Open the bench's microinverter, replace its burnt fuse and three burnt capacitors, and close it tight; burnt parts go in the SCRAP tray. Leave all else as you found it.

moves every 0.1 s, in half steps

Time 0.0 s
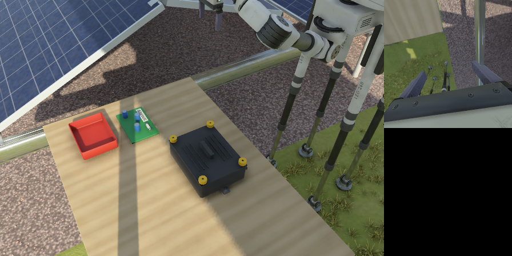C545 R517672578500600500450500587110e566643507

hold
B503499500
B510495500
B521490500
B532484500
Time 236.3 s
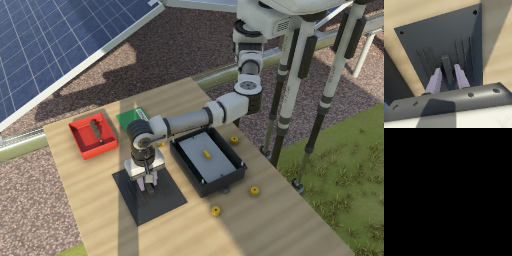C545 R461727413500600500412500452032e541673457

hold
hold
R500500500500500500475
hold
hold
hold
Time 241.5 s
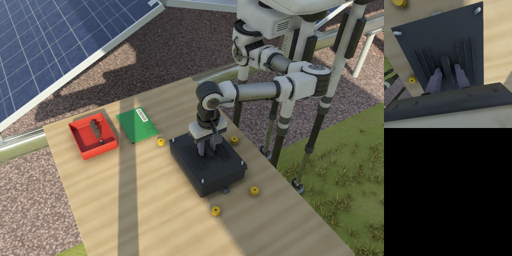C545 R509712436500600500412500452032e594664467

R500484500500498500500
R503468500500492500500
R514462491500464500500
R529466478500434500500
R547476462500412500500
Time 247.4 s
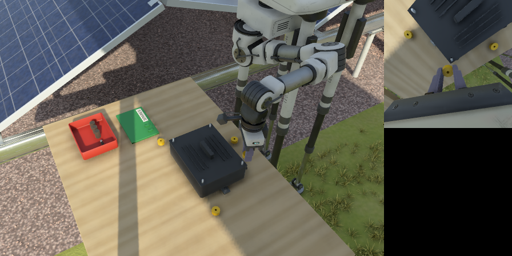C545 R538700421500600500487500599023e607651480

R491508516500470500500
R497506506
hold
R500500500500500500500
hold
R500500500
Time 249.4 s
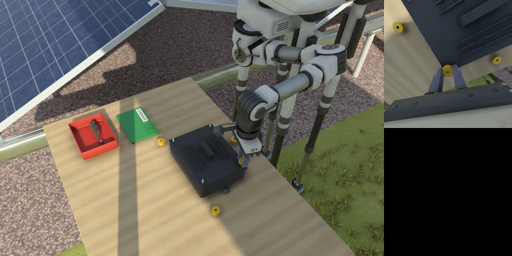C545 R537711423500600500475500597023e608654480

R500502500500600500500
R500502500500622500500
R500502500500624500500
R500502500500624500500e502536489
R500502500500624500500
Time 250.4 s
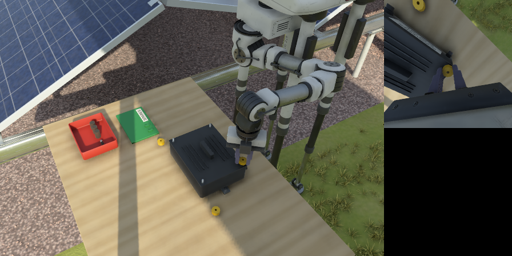C545 R537711423500600500595500470023e609668476

R501502501500624500500e503496503
R501502501500624500500
R503502500499624499500
R503502500500624500500e502492504
R503502500500624500500
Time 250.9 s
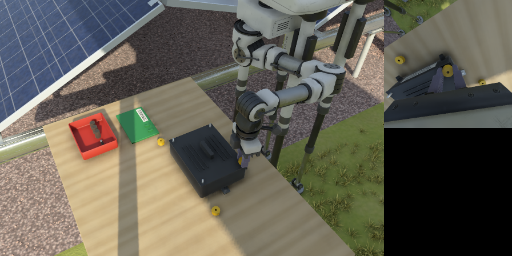C545 R537711423500600500515501401023e609668476

R503502500497624500500
R503502500499624501500e503508500
R503502500500624500500e503488506
R503502500499624501500
R501502499500624500500
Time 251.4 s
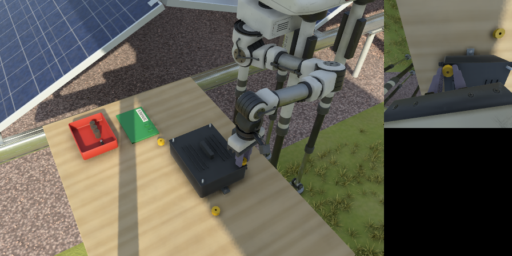C545 R537711423500600500417500444023e609668476

R501502499500624500500e501508499
R501502499499624501500e503486506
R501502499500616500510
R501502499500574500509
hold
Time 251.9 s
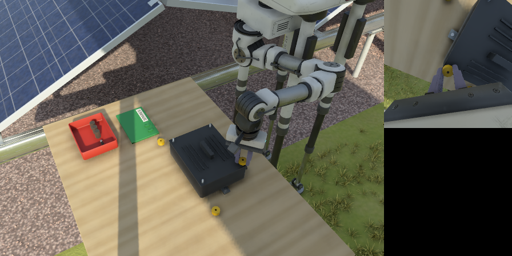C545 R537711423500600500407500538023e609668476

hold
hold
R500500500500502500500
hold
hold
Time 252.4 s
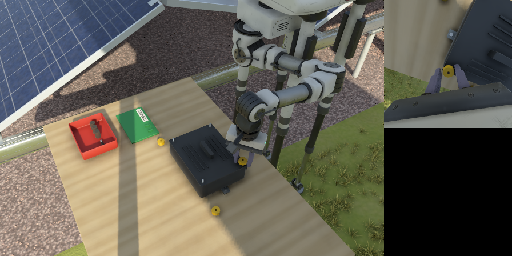C545 R537711423500600500408500540032e609668476

R500500500500450500500
R500500500499400501500
R500498500500380500500
R500500500501378501500
R500500500500378500500
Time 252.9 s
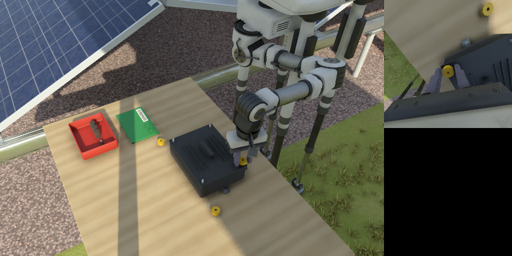C545 R537711423500600500407500463032e609664477

R501500501500378500500
R501500501500378500500
R500500500500378500500e498466511
R500500500500378500500
R500500500500378500500e497474509
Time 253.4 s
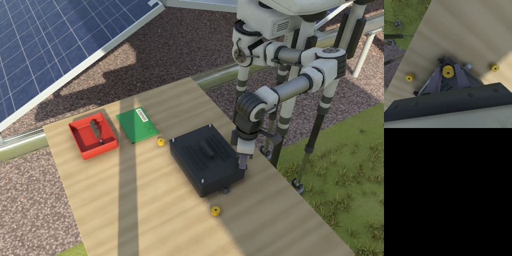C545 R537711423500600500492500400032e609656480

R500500500500378500500e501498501
R500500500500380500500
R500500500500380500500e501508499
R500500500500378500500
R500502500500378500500e500502500
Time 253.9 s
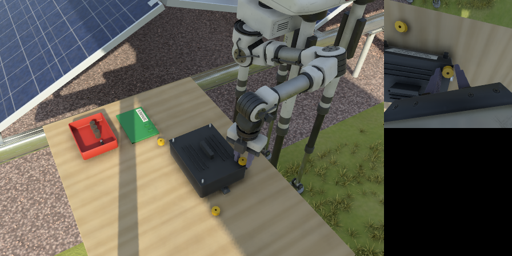C545 R537712423500600500586500448032e608655480

R500498500500378500500e501504499
R500500500500378500500
R500500500500378500500e503504500
R500500500500378500500e501504499
R500502500500378500500e500500500
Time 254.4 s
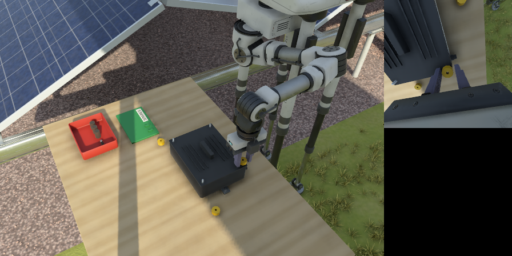C545 R537711423499600500584501554032e609656480

R500498500500378500500e499500499
R500500500500378500500
R500500500500378500500
R500500500501388499483e494484503
R500500500501428499500
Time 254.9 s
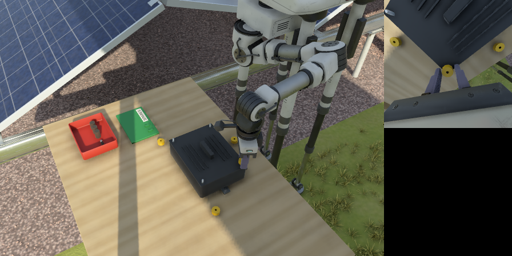C545 R537711423500600500500500600032e608652481

R499500499500472500500
R500500500
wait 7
R503500500
hold
hold
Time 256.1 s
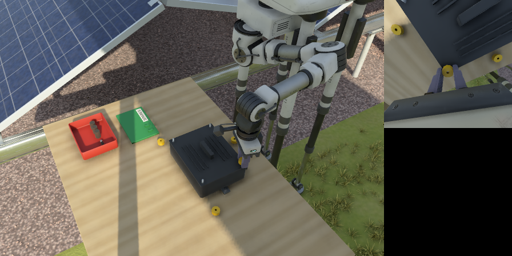C545 R537711423500600500479500598024e608652481

R501498501500550500500
R501498501500600500500e508534491
R501496501500622500500
R503496500500622500500
R501496501500624500500
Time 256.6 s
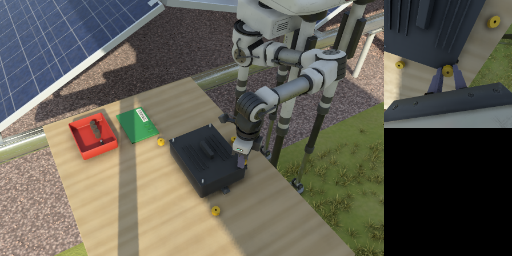C545 R537711423500600500545500589024e609659479

R501496501500624500500
R501496501500624500500
R501496501500624500500
R501496501500624500500
R504496501500624500500
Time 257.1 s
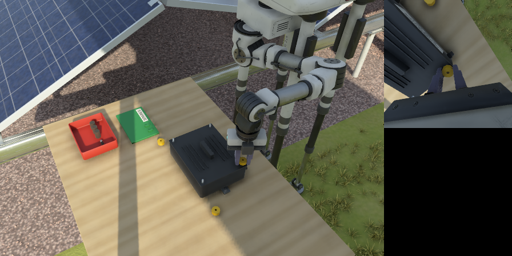C545 R537712423500600500599500488024e610666477

R504496501500624500500
R504496501500624500500e501500501
R504496501500624500500
R504496501500624500500
R504496501500624500500
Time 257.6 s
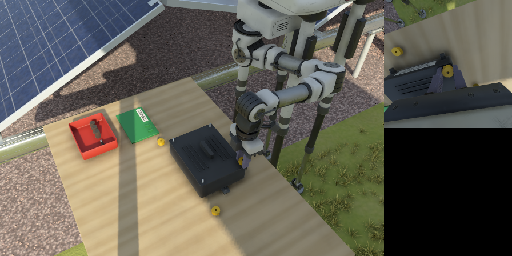C545 R537712423500600500542500409024e610669476

R504496501500624500500e502488504
R504496501500624500500e500478506
R506496500500624500500
R504496498500624500500
R504496498499624499500e500490503
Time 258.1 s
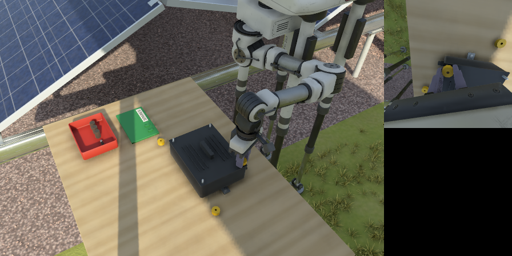C545 R537712423500600500428500430024e610669476

R504496498499624499500
R504496498500624500500
R504496498500624500500
R504496498499616501510
R503496500500574500508
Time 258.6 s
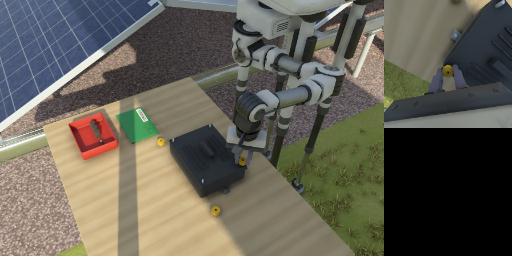C545 R537712424500600500405500532024e610671476

R503496500500528500500
hold
hold
R499500499
hold
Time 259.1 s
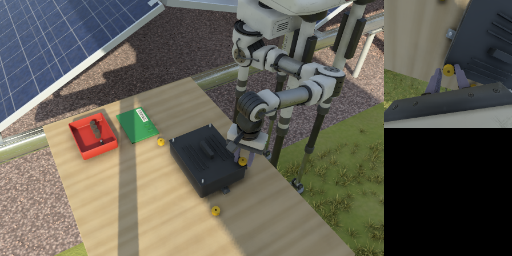C545 R537711423500600500410500543032e610672475

hold
hold
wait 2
R500500500500452500500e502452513
R500500500500402500500
R501500501500378500500
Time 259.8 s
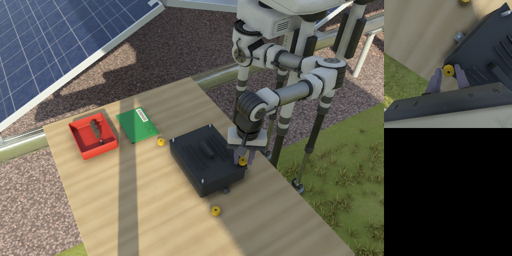C545 R537711423500600500400500500032e610665477

R500502500500378500500
R500500500500378500500
R500498500500378500500e500484506
R500500500500376500500
R500500500500376500500
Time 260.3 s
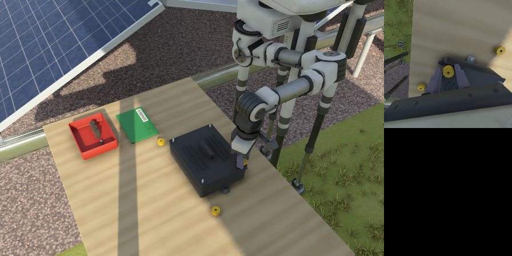C545 R537711423500600500457500410032e609659479

R500500500500378500500
R500500500500378500500
R500500500500378500500e499488504
R500500500500378500500e504512498
R500500500499378501500
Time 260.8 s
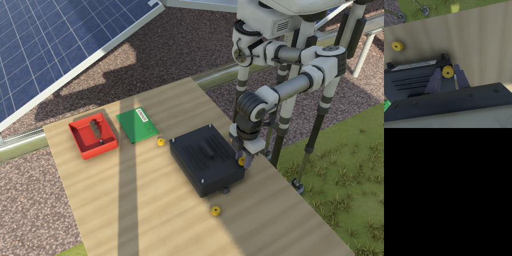C545 R537711423500600500553500415032e609655480

R500500500500378500500e501500501
R500498500500378500500e501504499
R500502500500376500500
R500500500500376500500e501504499
R500498500500378500500
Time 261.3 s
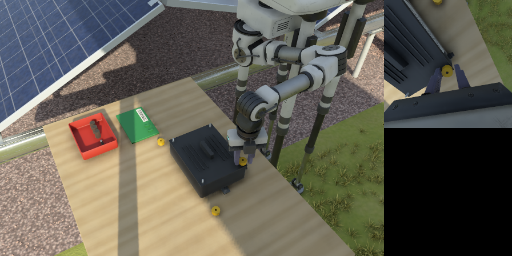C545 R537711423500600500598500522032e609655480

R500500500500378500500e500502500
R500500500500378500500e500502500
R500502500500378500500e500500500
R500500500500378500500e500506497
R500500500500378500500
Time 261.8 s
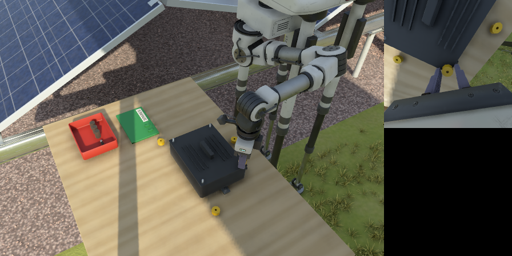C545 R537711423500600500524500597032e609655480

R500500500500386500483e496484504
R500498500500426500500
hold
hold
R500500500500500500500
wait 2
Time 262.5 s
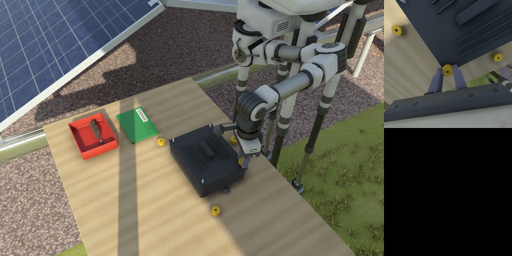C545 R537711423500600500480500598024e608653481

hold
R500500500500550500500
R500500500500600500500
R500500500500620500500
R500500500500622500500
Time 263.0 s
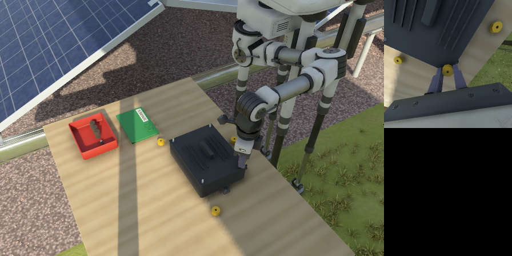C545 R537711423500600500546500589024e609657479

R501500501500624500500
R501500501500624500500
R501500501500622500500
R501500501500622500500
R503500503499622499500
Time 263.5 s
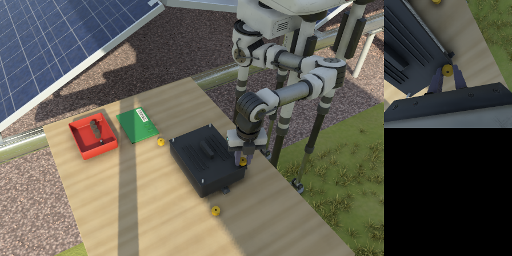C545 R537711423500600500600500497024e609664477

R503500503499622499500
R503500503499622499500
R503500503499624499500e500502500
R504500501499624499500
R504500501499622499500
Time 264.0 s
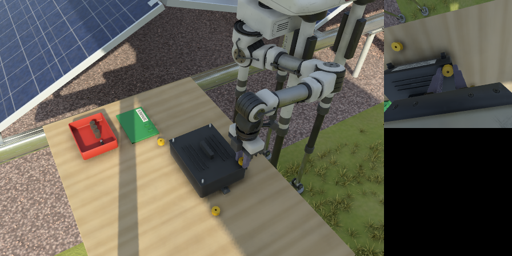C545 R536711423500600500541500409024e609668476

R504500501499622499500
R504500501500622500500e503486506
R506500500499622501500
R506500500499622501500
R506500500499624501500e504508501
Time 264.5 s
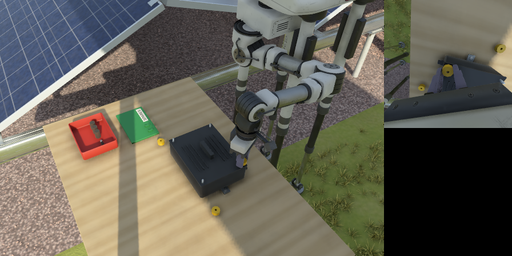C545 R536711424500600500436500423024e609669476

R504500498499624501500e504484507
R504500498499622501500
R504500498499622501500
R504500498499622501500
R503500497499614501510
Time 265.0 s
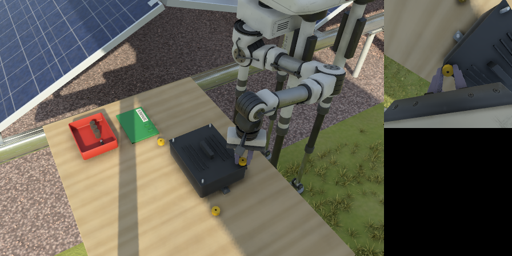C545 R537712424500600500403500524024e610670476

R503500497499572501508
R503500497499528501500
hold
hold
hold
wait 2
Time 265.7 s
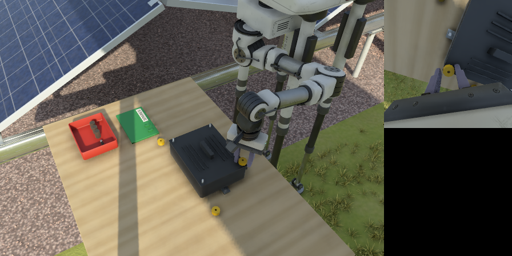C545 R537712423500600500411500545032e610672476

R499500501500450500500e499456510
R499500501500400500500
R500498500500378500500
R501500499501378501500e497468509
R501500499501376501500
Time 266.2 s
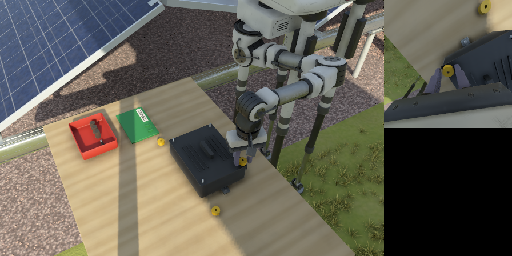C545 R537712423500600500405500468032e610662478

R501500501500376500500e499484504
R500500500500378500500
R500500500500378500500
R500500500500378500500
R500500500500378500500e496478507
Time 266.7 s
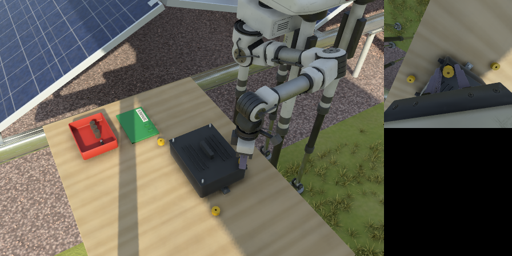C545 R537711423500600500488500401032e609656480

R500500500500378500500e497484506
R500500500500376500500e501506499
R500500500500376500500
R500500500500378500500e501506499
R500498500500378500500e503506500
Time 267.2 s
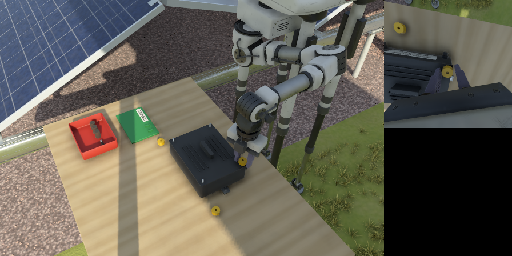C545 R537711423500600500584500446032e608655480

R499502501500378500500
R500500500500378500500e503504500
R500498500500378500500
R500500500500376500500e500500500
R500500500499376499500e501504499
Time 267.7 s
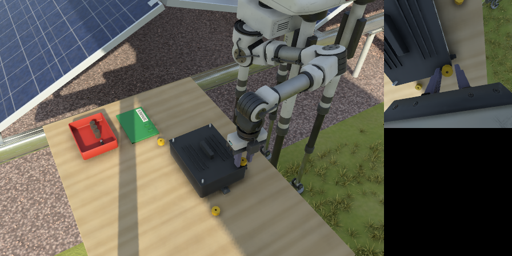C545 R537711423500600500591500542032e609655480

R500502500500378500500
R500500500500378500500e500502500
R500498500500376500500e500502500
R500500500500386500483
R501500499500428500500
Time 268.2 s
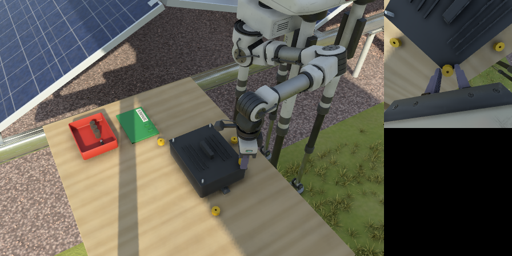C545 R537711423500600500492500600032e608654480

R500500500500472500500
hold
hold
hold
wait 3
R500500500500550500500
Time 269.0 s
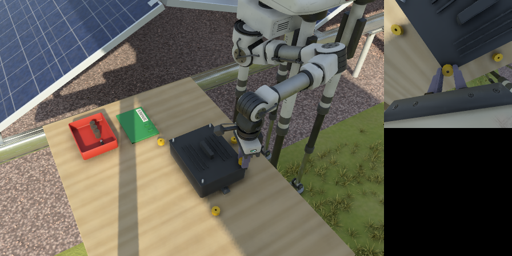C545 R537711423500600500483500599024e608653481

R500500500500600500500
R500500500500620500500
R499500501500622500500
R499500501500624500500
R500500503500624500500
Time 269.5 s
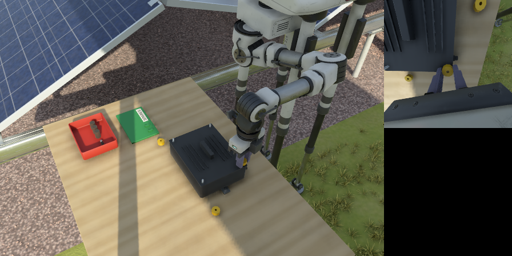C545 R537712423500600500580500560024e609660478

R500500503500622500500
R500500503500622500500
R502500504500622500500e500528492
R502500504500624500500
R503500503500624500500
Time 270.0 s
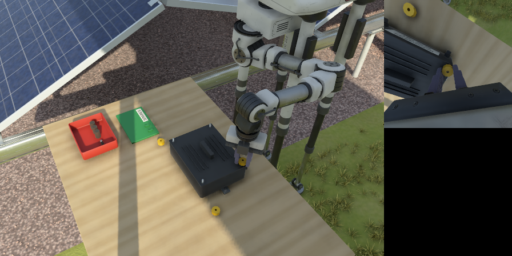C545 R537712423500600500593500464024e609667476

R504500504500622500500e504506501
R504500504500622500500e506494505
R504500504500622500500
R506500503500622500500
R506500503500624500500e503490506
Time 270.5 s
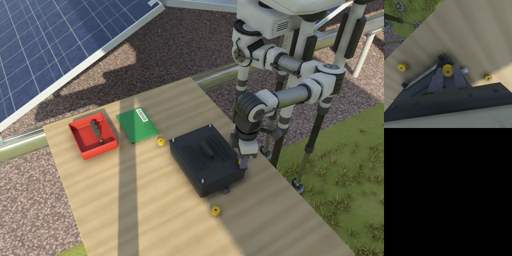C545 R536712423500600500497500400024e609669476

R506500500500624500500
R506500500500622500500
R506500500500622500500
R504500498500622500500e502488504
R504500498499622501500
